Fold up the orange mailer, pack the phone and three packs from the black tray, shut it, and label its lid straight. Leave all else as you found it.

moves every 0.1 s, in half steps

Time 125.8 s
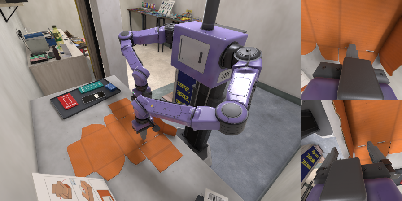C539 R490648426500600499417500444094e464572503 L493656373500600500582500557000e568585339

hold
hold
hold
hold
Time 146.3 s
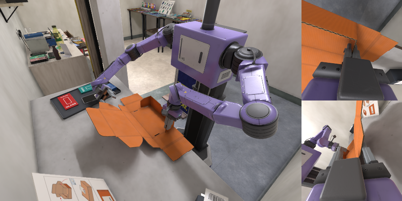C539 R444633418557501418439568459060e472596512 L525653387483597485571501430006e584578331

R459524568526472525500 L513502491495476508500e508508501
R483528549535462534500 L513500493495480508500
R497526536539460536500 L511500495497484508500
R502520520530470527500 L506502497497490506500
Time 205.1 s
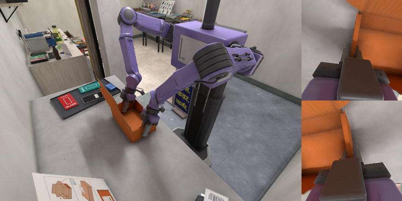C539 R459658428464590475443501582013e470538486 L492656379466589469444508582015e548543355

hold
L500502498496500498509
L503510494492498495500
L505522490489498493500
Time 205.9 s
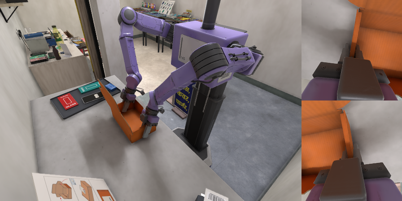C539 R459658428464590475444500583013e470538486 L493658378469588465444513582019e545545358

L505532486485496490509
L505530486487496493509
L505528486488496495509
L505528488488496497509
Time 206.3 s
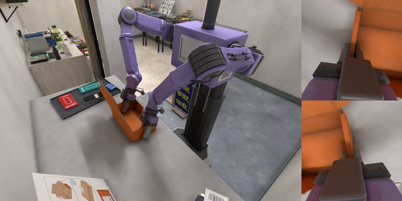C539 R459658428464590475444500583013e470538486 L493659378472589463445516582022e544545359

hold
L503528488490496497509
hold
L503526488
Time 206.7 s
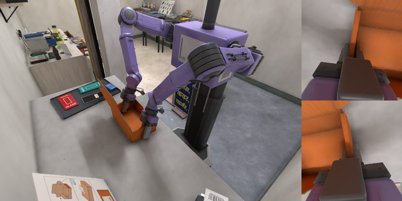C539 R459658428464590475444500583013e470538486 L493659378472589463446517582023e544545359

hold
L503526488490496499510
L503526488490496499505
hold
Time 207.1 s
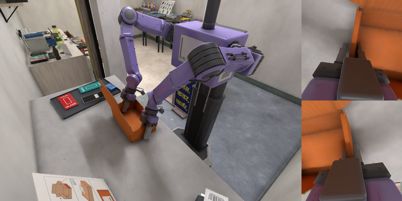C539 R459658428464590475444500583013e470538486 L493659378473589462445518582029e544545360

L501528488
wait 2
L501526490494496503500
L499520494503496508500
L496514498511496515500
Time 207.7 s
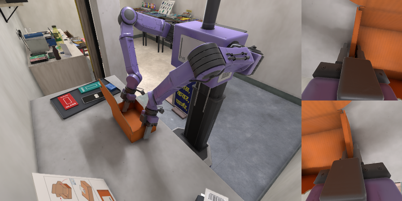C539 R459658428464590475444500583013e470538486 L493659378472589464444516582028e544545359

L494508501518498520500e523510466
L492504503518498520500e526512462
L494504499513500515500e521510470
hold
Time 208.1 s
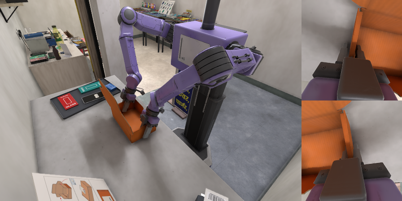C539 R459658428464590475444500583013e470538486 L492658379467590472442504582028e548546354

hold
hold
R498502500498498500540 L498468496500500504540
R498500500498498500540 L498428496500500504540
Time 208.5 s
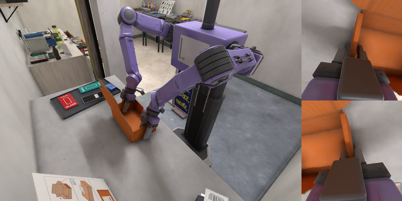C539 R459658428464590475443500582037e470538486 L492656379465590472442503582055e549545354

R498500500498500500540 L496392500500502504540
R500494500498500500540 L502378498500504500526e553416491
R500462500500500500532 L526384480503516486500e579422471
R500424498 L552392459505530472500e609436450
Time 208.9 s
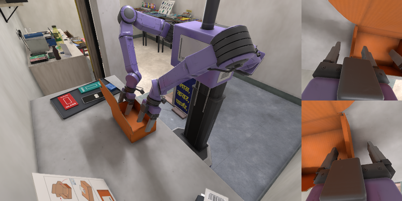C539 R459657428465590475443501582094e470537487 L493639378465590473445503583068e557532352

R500396498 L574404445508548463500e626454440
R502386502502498500500 L580414445506560462500e631476438
R493396527511488495500 L575426455505566466500e618494445
R479408554521476492500e553416557 L564438466503566472500e603508456
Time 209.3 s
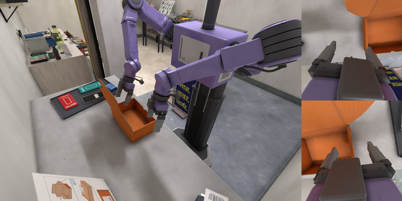C539 R458638430466591476440499580094e478521491 L506623368478597486477509597094e578526342

R458416576527462489500e526452601 L557446473502568476500
R446422585530452485500e500494641 L552452477500572480500
R430434584528444485500e481532651 L552452477500576480500
R414452580525438486500e475558636 L554454477500578480500
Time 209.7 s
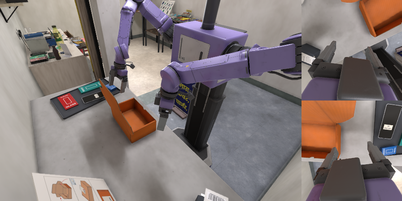C539 R449625443478596484421492561094e481516510 L515615364485599493519510598094e592529336

R396466574521434490500 L555454475500578480500
R387474571517432494500 L555454475500578480500
R381478569515432495500 L555454475500578480500
R381480569515432495500 L554454477500578482500
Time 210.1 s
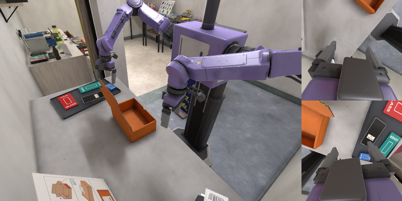C539 R431620455488598486404492526094e477528526 L524607360494600498560506580094e603532334

R381480569515432495500 L548458479502568484500e541518494
R381478567514432497500 L540466482501556486500e531516495
R379478567514432497500 L527478487501538490500
R379478565514432497500
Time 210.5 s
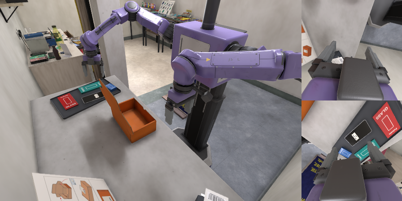C539 R414617464494599490401494492094e473536526 L530602358500600499580501560094e609535333

R379478567514434497500
R379478565514434497500
R394480558512440497500
R413484546512450499500
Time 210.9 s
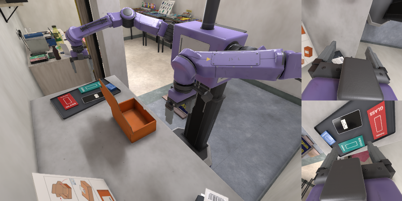C539 R392613476500600497412499453094e467543516 L530601357501600499582500557094e609535333

R445490527508466501500
R471496513
hold
hold
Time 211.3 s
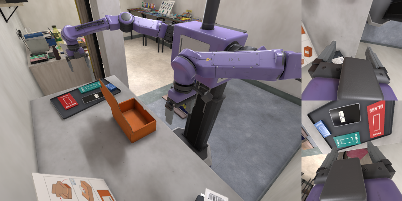C539 R387612479500600500418500443094e465548508 L531602357501600499582500557094e609535333

hold
hold
hold
hold
B506500500
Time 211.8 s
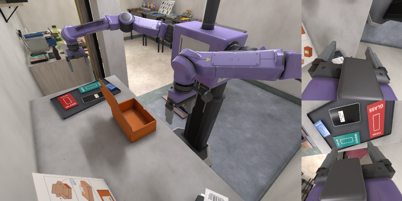C539 R387612479500600500418500443094e465548508 L531602357501600499582500557094e609535333

B518500500
B534500500
L491504493500500498500 B547500500
L489506493 B556500500
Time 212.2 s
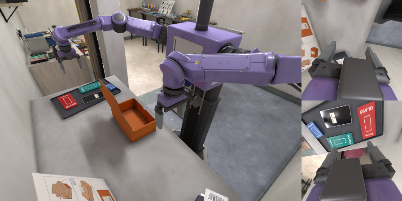C539 R374612471499600500418499443094e455548502 L518601349501600499582500557094e599535326

B557500500
B552500500
B541500500
B527500500
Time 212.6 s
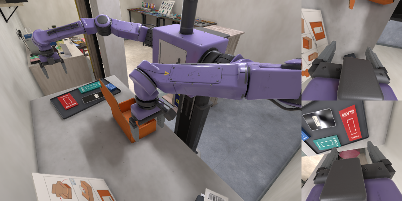C539 R356613459500600500418500443094e436548490 L500602338501600499582499557094e580535314

hold
hold
hold
hold
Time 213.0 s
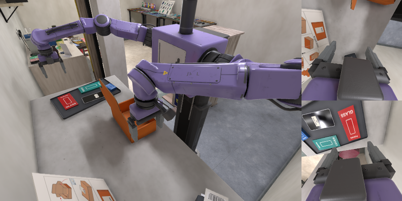C539 R356612460499600500418500443094e434548488 L500601338501600498582500557094e578534313

hold
hold
hold
hold
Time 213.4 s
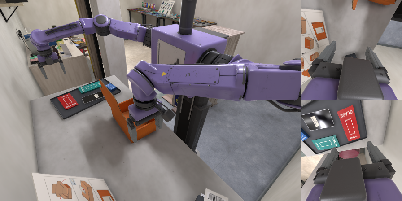C539 R356612459500600500418500443094e434548488 L499602337501600499582500557094e578535313

R504502500
R504522496500498500500
R505550490500494500500
R508580485500490500500
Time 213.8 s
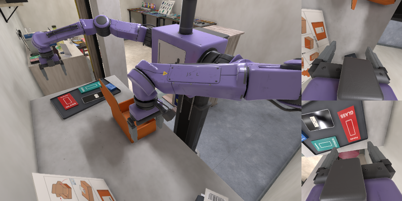C539 R356615459500600500418500442094e434549488 L500602337501600499582500557094e578535313

R510600481500488500500
R512612479500488500500
R512616479500488500500
R512602481500488500500
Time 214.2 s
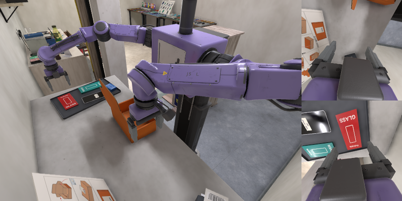C539 R358635455500600500423500436094e433555486 L500602337501600499582500557094e578535313

R509580487
R505548492498494500500
R502522496
hold
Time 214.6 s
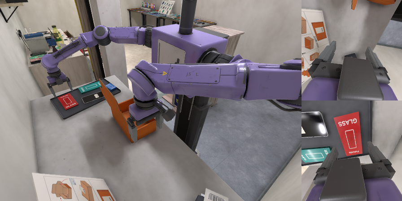C539 R359643454500600500425500434094e432561484 L499602337501600499582500557094e578535313

hold
hold
R502540502502500502500
R502574504
R502586504
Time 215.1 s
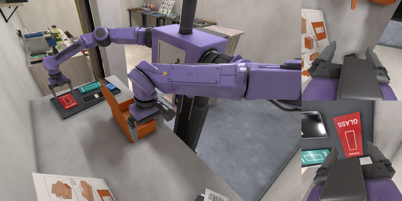C539 R359648454500600500425500433094e432563483 L500602337501600499582500557094e578535313

R500572502
R500554500
R500544500
R500530500
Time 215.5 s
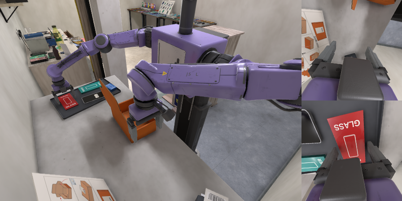C539 R359659454500600500425500433094e433571479 L499602337501600499582500557094e578535313

hold
hold
hold
hold
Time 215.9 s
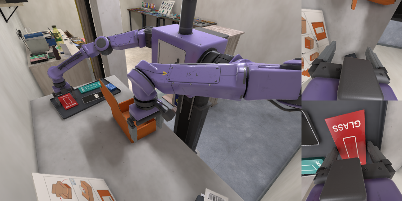C539 R359661454499600500425500433094e433573478 L499602337501600499582500557094e578535313

R500498500500498500497
R500498500500498500496
R500500500500500500497
hold
